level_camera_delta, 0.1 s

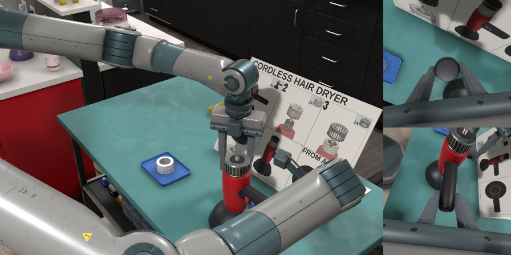R 156 645 690, -23 77 60, 80 -20 57, 34. L 97 695 920, -1 100 0, 95 1 -31, 57. Base. Camera 770, -1 53 85, 100 3 0

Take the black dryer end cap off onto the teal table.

R500500500500500500490 L500539502500511499490 B500500500
